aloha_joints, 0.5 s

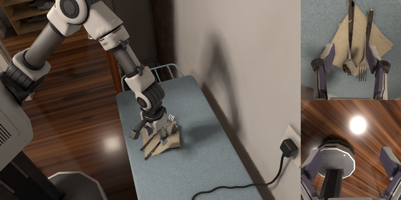R joints 117 0 68 0 -49 0, 679 -247 899, 0 0 -100, 0 -100 0, 96. L joints 140 19 107 -26 -34 -92, 523 350 944, 0 0 -100, -98 21 0, 56. Torso joints 646. Camera 840 -56 1701, -42 53 -74, 85 51 -11
[2.440, 0.333, 1.875, -0.461, -0.585, -1.611, 0.59, 2.042, 0.000, 1.185, 0.000, -0.855, 0.000, 1.00, 0.646]

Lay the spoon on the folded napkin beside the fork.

[2.572, 0.102, 1.868, -0.128, -0.703, -1.740, 0.62, 2.042, -0.001, 1.184, 0.000, -0.855, 0.001, 1.00, 0.646]
